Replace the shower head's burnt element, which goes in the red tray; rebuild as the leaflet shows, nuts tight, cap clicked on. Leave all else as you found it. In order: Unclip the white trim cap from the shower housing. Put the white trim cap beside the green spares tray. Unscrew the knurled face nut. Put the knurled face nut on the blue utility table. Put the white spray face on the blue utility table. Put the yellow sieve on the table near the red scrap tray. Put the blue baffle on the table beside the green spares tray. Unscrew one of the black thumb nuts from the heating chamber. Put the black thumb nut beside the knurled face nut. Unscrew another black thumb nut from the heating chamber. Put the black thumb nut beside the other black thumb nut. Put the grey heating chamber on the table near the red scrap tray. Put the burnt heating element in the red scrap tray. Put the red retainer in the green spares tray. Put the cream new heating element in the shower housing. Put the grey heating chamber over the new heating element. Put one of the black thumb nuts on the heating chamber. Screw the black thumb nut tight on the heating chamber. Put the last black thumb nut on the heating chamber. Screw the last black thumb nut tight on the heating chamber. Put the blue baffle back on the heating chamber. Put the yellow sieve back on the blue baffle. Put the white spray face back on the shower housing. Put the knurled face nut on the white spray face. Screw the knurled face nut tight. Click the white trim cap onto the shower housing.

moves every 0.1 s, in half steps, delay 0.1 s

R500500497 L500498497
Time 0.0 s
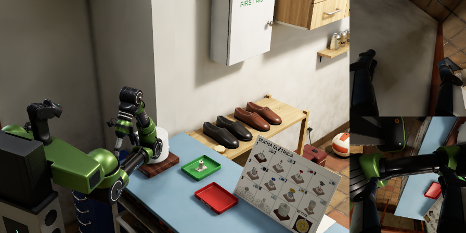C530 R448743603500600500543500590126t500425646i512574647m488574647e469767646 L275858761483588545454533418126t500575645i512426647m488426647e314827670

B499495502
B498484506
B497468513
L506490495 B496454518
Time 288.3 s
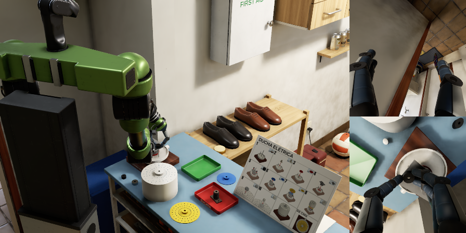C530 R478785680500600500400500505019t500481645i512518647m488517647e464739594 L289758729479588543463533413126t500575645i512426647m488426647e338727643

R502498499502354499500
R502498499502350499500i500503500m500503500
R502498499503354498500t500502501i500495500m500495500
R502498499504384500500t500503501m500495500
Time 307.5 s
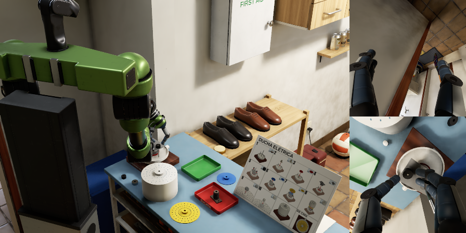C530 R476780679501600502401500515032t500475645i512525646m488524646e463738595 L289758729479588543463533413126t500575645i512426647m488426647e338727643

R387530438497454499500
R387548438496452500500
R391556441496450500500
R393560441498448501500
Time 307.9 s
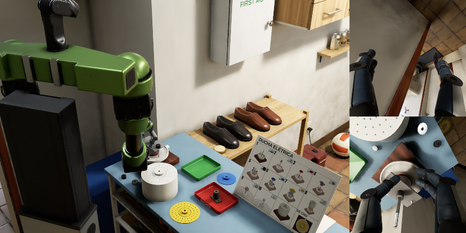C530 R460783671501600501400501492032t500475645i512525646m488524646e458743585 L289758729479588543463533413126t500575645i512426647m488426647e338727643

R396566442498448501500
R401574446501452502500
R413580450501458502500
R436578462501468502500
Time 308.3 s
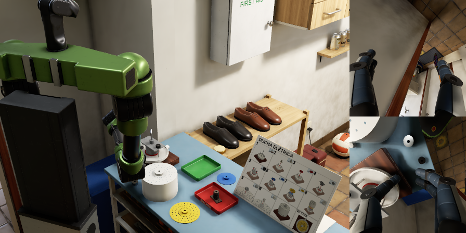C530 R443793662501600500406501465032t500475645i512525646m488524646e456747575 L289758729479588543463533413126t500575645i512426647m488426647e338727643

R462568476501478502500
R483548487
hold
hold
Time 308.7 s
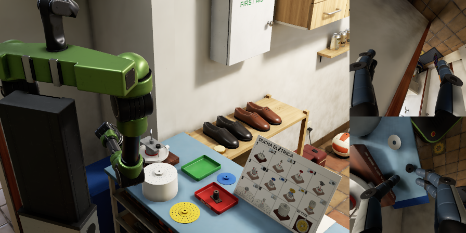C530 R435804658501600500412501452032t500475645i512525646m488524646e455748570 L289758729479588543463533413126t500575645i512426647m488426647e338727643

hold
R501500497500500500500
hold
hold
R501518497
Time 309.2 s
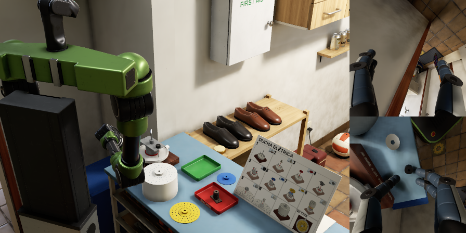C530 R434806658500600500413500451032t500475645i512525646m488524646e455748570 L289758729479588543463533413126t500575645i512426647m488426647e338727643

R501538497
R501548497498500501500
R501546497
R501536497
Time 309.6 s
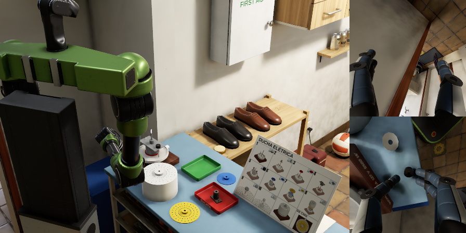C530 R434811658500600500413500451032t500475645i512525646m488524646e455748571 L289758729479588543463533413126t500575645i512426647m488426647e338727643

R501526497
R501518497
R501512497
hold
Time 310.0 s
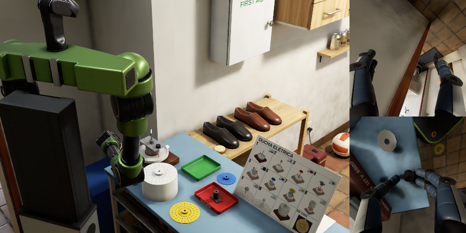C530 R434815658500600499413500451032t500475645i512525646m488524646e455748571 L289758729479588543463533413126t500575645i512426647m488426647e338727643

hold
hold
Rt500503500i500496500m500497500
Rt500504500i500495500m500496500
hold
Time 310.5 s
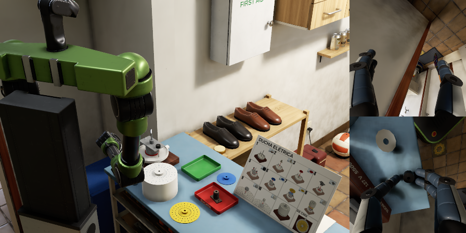C530 R434816658500600500413500451030t500476645i512523646m488523646e455748571 L289758729479588543463533413126t500575645i512426647m488426647e338727643

Rt500504500i500495500m500496500
Rt500504500i500495500m500496500
Rt500504500
Rt500504500i500495500m500496500
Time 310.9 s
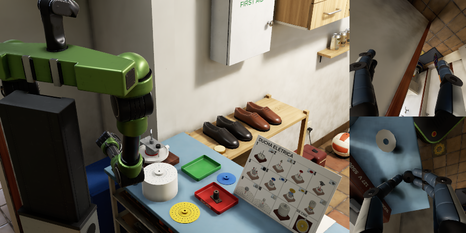C530 R434816658500600500413500451020t500481645i512518646m488518646e455748571 L289758729479588543463533413126t500575645i512426647m488426647e338727643

Rt500499500i500499500m500496500
Rm500499500
Rt500504499i500497499m500499500
Rt500509497i500494498m500497499
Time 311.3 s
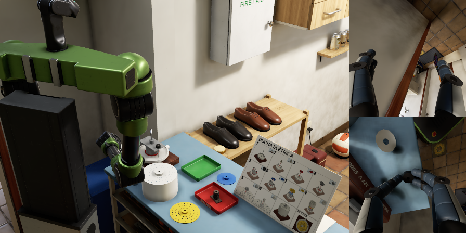C530 R434816658500600500413500451019t500480645i512516647m488516646e455748571 L289758729479588543463533413126t500575645i512426647m488426647e338727643

hold
Ri500494498m500495498
hold
R501496497m500494498
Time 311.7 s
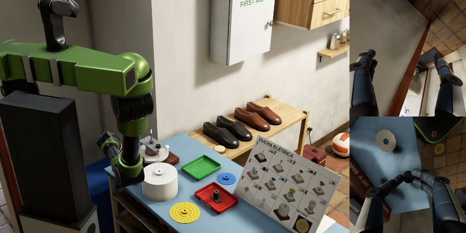C530 R434816658500600500413500451015t500484644i512516647m488516646e455748571 L289758729479588543463533413126t500575645i512426647m488426647e338727643

Ri500493498
R501494497t500507498
hold
R502494499
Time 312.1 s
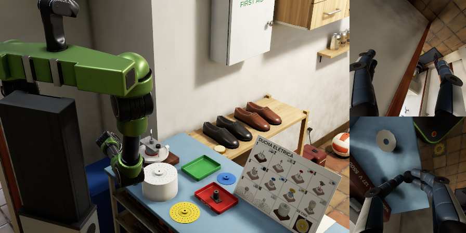C530 R434816658500600500413500451015t500484645i512515646m488516646e455748571 L289758729479588543463533413126t500575645i512426647m488426647e338727643

R502492499m500494498
R502488499
R501482497t500508498m500493498
R501476497t500508497i500493497
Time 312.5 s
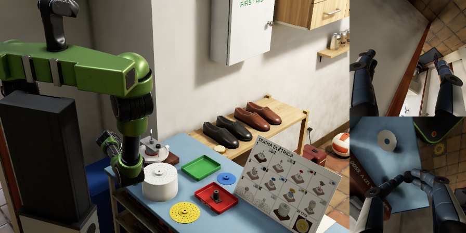C530 R434814658500600500413500451015t500484645i512515647m488516646e455748571 L289758729479588543463533413126t500575645i512426647m488426647e338727643

R501470497
R501468497
R501476497t500508497i500492497m500493497
Rm500492497
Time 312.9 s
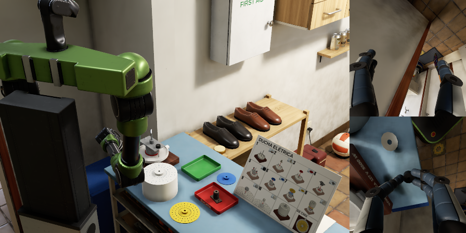C530 R434810658500600500413500451015t500484645i512515646m488516646e455748571 L289758729479588543463533413126t500575645i512426647m488426647e338727643

Rt500509497
hold
hold
R508486509500496500500
R518470522500490500500
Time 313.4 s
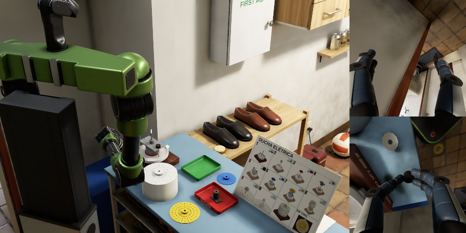C530 R434809658500600500413500451015t500484645i512515646m488516646e455748571 L289758729479588543463533413126t500575645i512426647m488426647e338727643

R530448545500480500500
R539430560500470500500
R547420572501462502500
R551414575503456501500
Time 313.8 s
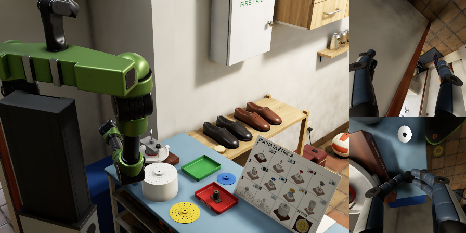C530 R438802665500600499419499442015t500484645i512515646m488516646e456747573 L289758729479588543463533413126t500575645i512426647m488426647e338727643

R551414575503452501500
R549416571503450501500
R549418571503450501500
R549422571500450500500
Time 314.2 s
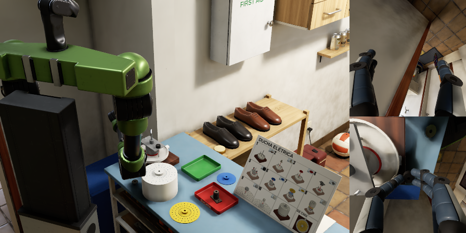C530 R446789677499600499436499423015t500484645i512515646m488516646e457745579 L289758729479588543463533413126t500575645i512426647m488426647e338727643

R550424577500450500500
R553428582501450502500
R558444586501454502500
R556466583501458502500
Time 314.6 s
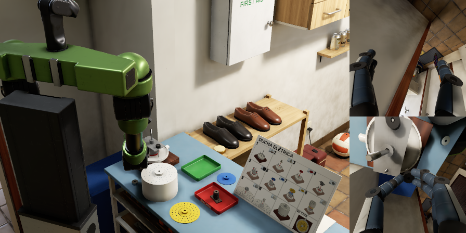C530 R453777689499600499459498409015t500484645i512515646m488516646e459742589 L289758729479588543463533413126t500575645i512426647m488426647e338727643

R543498563503468501500
R529524539503478501500
R514528515
hold
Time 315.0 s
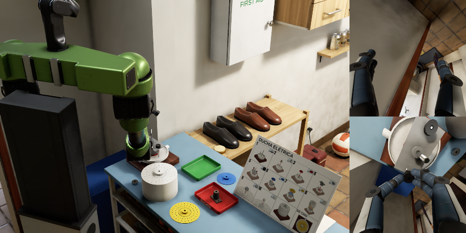C530 R460777699499600499475498403015t500484645i512515646m488516646e462737597 L289758729479588543463533413126t500575645i512426647m488426647e338727643

R502506499
hold
R501500497500500500500
hold
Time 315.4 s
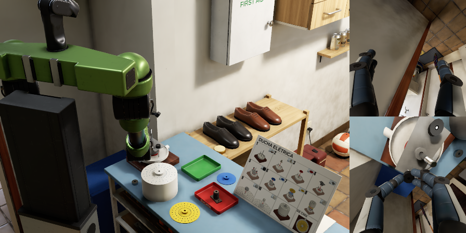C530 R460779700499600499476499403015t500484645i512515646m488516646e463737597 L289758729479588543463533413126t500575645i512426647m488426647e338727643

R501500497
R501506497497500499500
R501514497494500499500
R501518497
R501518497
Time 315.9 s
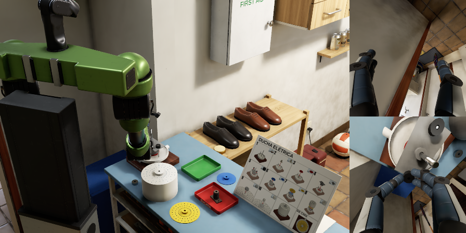C530 R460780700499600497476497403015t500484645i512515646m488516646e463737598 L289758729479588543463533413126t500575645i512426647m488426647e338727643

R501516497
R501512497
R502510496
R502508496
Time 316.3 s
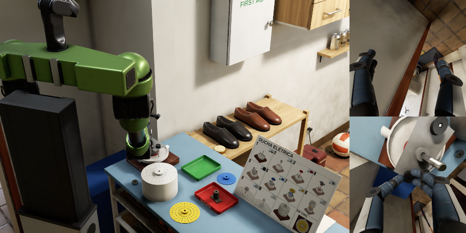C530 R460783700499600496476496403015t500484645i512515646m488516646e462736598 L289758729479588543463533413126t500575645i512426647m488426647e338727643

hold
R501502497
hold
hold
hold
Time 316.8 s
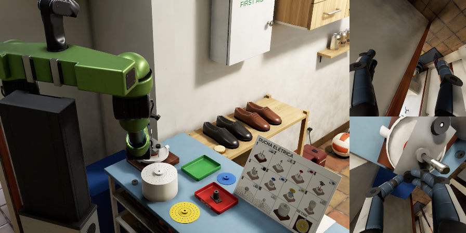C530 R460784700499600497476496403015t500484645i512515646m488516646e462737598 L289758729479588543463533413126t500575645i512426647m488426647e338727643

R501500497t500512495i500489496m500488495
R501504497t500513495
R501506497
R502506496500502500500i500489496m500488495
R501504497503510498500
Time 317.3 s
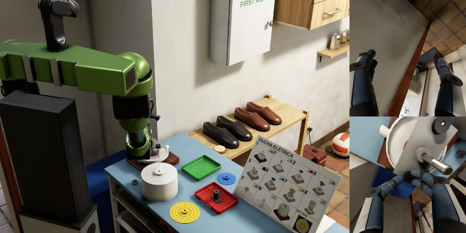C530 R460784700499600497476496403014t500484645i512515646m488515646e462737598 L289758729479588543463533413126t500575645i512426647m488426647e338727643

R501500497506526499500
R500498496505564497500
R501498494503602498500
R502498496502632499500
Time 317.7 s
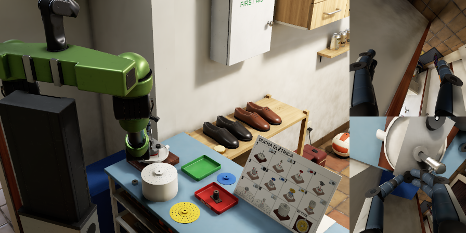C530 R460785699500600498459499409014t500484645i512514646m488515645e462737598 L289758729479588543463533413126t500575645i512426647m488426647e338727643

R502498496502646499500
R502498496501652497500
R501498497501654497500
R501498497500654496500
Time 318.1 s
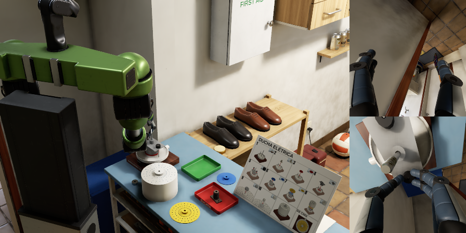C530 R460785699498600499407498463014t500484645i512514646m488515645e458731605 L289758729479588543463533413126t500575645i512426647m488426647e338727643

R502498496500644496500t500511496i500492497m500492497
Rt500504499i500497499m500497499
R503498498498536497500t500499500i500501500m500501500
R502498499499462498500t500498500i500502500m500502500
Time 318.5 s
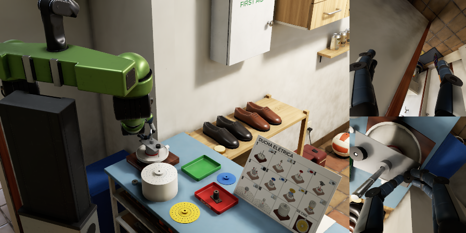C530 R460785699500600500405500530015t500483645i512514646m488515645e456718618 L289758729479588543463533413126t500575645i512426647m488426647e338727643

R502498499500406500500t500497500i500503500m500503500
R502498499501370502500t500497500i500504500m500505500
R503498498500356500500t500497499i500504500m500503500
R502496496502350499500
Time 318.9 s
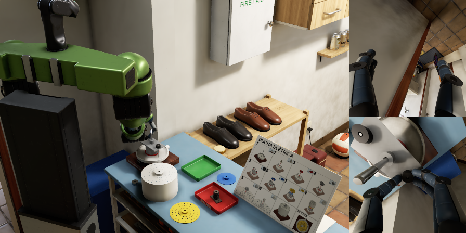C530 R460785700499600499401499484022t500479645i512518646m488519645e456724613 L289758729479588543463533413126t500575645i512426647m488426647e338727643

R502496496502348499500t500499500i500503500m500501500
R502496496503348501500t500499501m500502501
R503498498503354501500t500502501i500497500m500498501
R503498501504384500500t500503500
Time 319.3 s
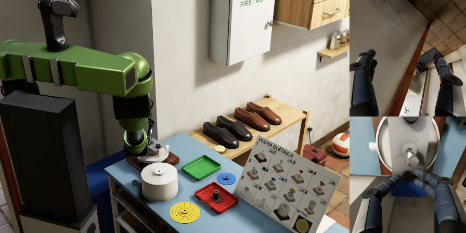C530 R459785699500600498444498417026t500477645i512521646m488520646e459735601 L289758729479588543463533413126t500575645i512426647m488426647e338727643

R503498501504424500500t500504500m500496500
R503498501504478500500t500505500i500496500m500496500
R502498499503526501500t500499500i500501500m500501500
R502498496500576500500t500503499i500498499m500497499
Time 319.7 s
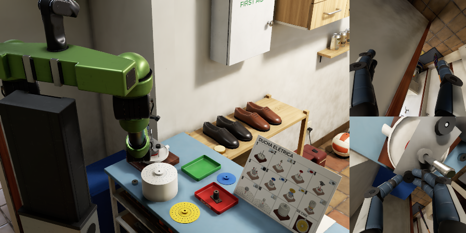C530 R460785700501600500479500402018t500482645i512517646m488517646e462738596 L289758729479588543463533413126t500575645i512426647m488426647e338727643

R502498496500614500500t500508497i500494498m500493498
R502498496500638500500t500513495i500490497m500489497
R502498496502648499500t500509496i500493498m500494498
R502496496501652497500t500510496i500493498m500494498
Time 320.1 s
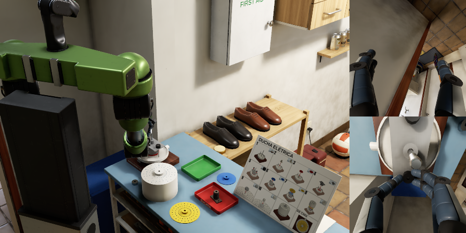C530 R460785699499600499429498429015t500483645i512515646m488515646e460735600 L289758729479588543463533413126t500575645i512426647m488426647e338727643

R502496496501652497500t500511495i500492497m500493497
R502496496500652496500t500513495i500491497m500491497
R502496496500646496500
R502494496498608497500t500513495i500490497
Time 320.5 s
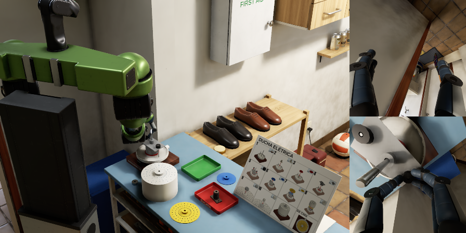C530 R460785699499600500400499503015t500483644i512515645m488514645e456725612 L289758729479588543463533413126t500575645i512426647m488426647e338727643

R504494495
hold
hold
hold
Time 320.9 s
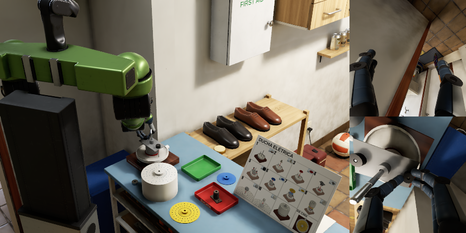C530 R460785699500600500408500539015t500483644i512515646m488515646e456716621 L289758729479588543463533413126t500575645i512426647m488426647e338727643

R502496496500502500500
hold
hold
hold
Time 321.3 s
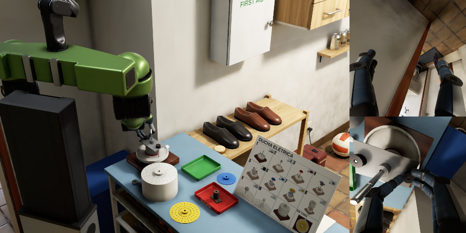C530 R460785699500600500408500540015t500483644i512515646m488515646e456715621 L289758729479588543463533413126t500575645i512426647m488426647e338727643

R501496497500488500500t500509497i500492497m500493497
R501496497500470500500t500503499i500497499m500497499
R502496499500432500500t500499500i500501500m500501500
R502498499501396502500t500498500i500502500m500503500
R501498497500368500500t500497500i500503500m500504500
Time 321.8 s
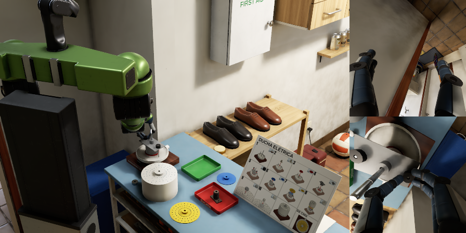C530 R460785699500600500404500527016t500482644i512516646m488515646e456718619 L289758729479588543463533413126t500575645i512426647m488426647e338727643

R502498496500354500500i500503500m500504500
R502498496502350499500t500498500i500502500
R503498498502348499500
R503498498503348501500i500502500m500503500
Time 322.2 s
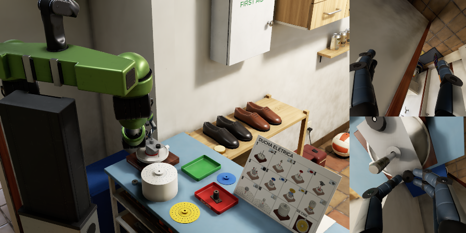C530 R460785699499600498410499456023t500479644i512520646m488519646e457730606 L289758729479588543463533413126t500575645i512426647m488426647e338727643

R502498499503354501500t500502501i500497501m500498501
R502496499504384500500t500503501i500496501m500497501
R502496499504424500500i500496500
R502498499503478501500i500499499m500499500
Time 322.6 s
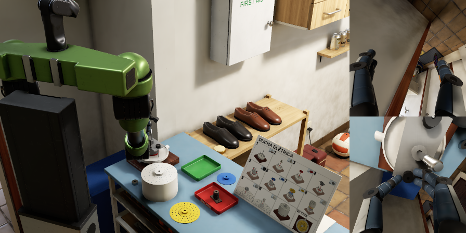C530 R460785699500600498467498405022t500480645i512519647m488519647e462737598 L289758729479588543463533413126t500575645i512426647m488426647e338727643

R502498499503526501500t500505499i500495499m500496499
R502500496501576502500t500510496i500491497m500491497
R502500496500614500500t500515493i500486495m500487495
R502498496500638500500i500488496
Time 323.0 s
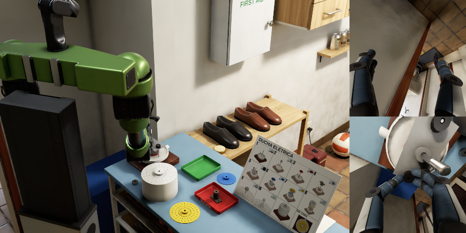C530 R460785700500600499467499406016t500483645i512515646m488516646e462737597 L289758729479588543463533413126t500575645i512426647m488426647e338727643

R502498496501648497500t500515494
R502496496501652497500
R502496496501652497500
R502496496501654497500i500489496
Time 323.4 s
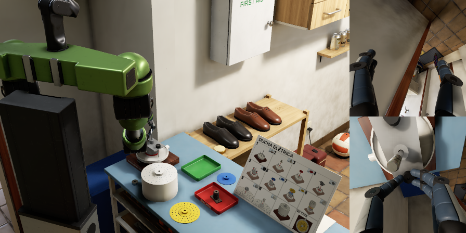C530 R460785699499600499411498454014t500484644i512514646m488515646e458731605 L289758729479588543463533413126t500575645i512426647m488426647e338727643

R501496494500644496500t500511496i500492497m500492497
Rt500504499i500497499m500497499
R502496496498536497500t500499500i500501500m500501500
R503496498499462498500t500498500i500502500m500502500
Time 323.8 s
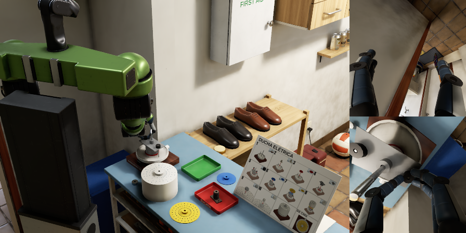C530 R460785699499600500404499527014t500483644i512514646m488515646e456719618 L289758729479588543463533413126t500575645i512426647m488426647e338727643

R502498499500406500500t500497500i500503500m500504500
R502498499500370500500t500497500i500504500m500504500
R502498496500354500500
R502498496500350500500t500498499
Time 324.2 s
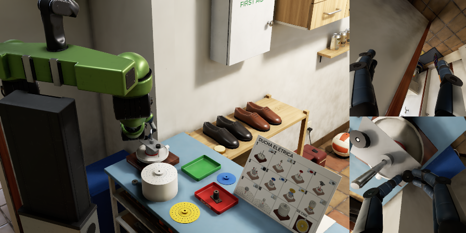C530 R460785700499600500400499494021t500480645i512517646m488518646e456724613 L289758729479588543463533413126t500575645i512426647m488426647e338727643

R502498496502348499500t500499500i500503500m500502500
R503498498503348501500t500499500i500503500m500502500
R502496499504354500500t500502501i500496500m500497500
R503496501504386500500t500503501i500496501m500497501
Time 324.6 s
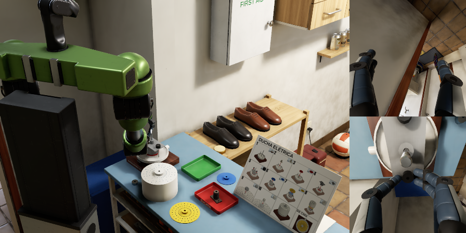C530 R460785699500600498436498423026t500478645i512521646m488520646e459735601 L289758729479588543463533413126t500575645i512426647m488426647e338727643

R503496501504426500500
R502498499503478501500t500504500i500497500m500496500
R503498498501526502500t500502499i500497499m500498499
R502500496500576500500t500507498i500494498m500494498
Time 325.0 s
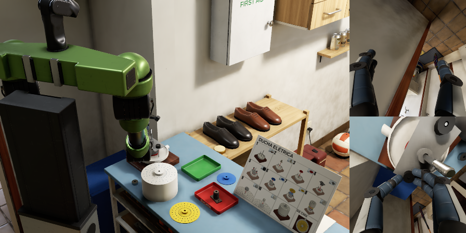C530 R460785700501600499480500402020t500481645i512517647m488518647e462738596 L289758729479588543463533413126t500575645i512426647m488426647e338727643

R502498496500612500500t500511495i500490496m500491496
R502498496502636499500t500512495m500490497
R502498496502648499500t500513494i500490496
R502496496501652497500t500513495m500491497
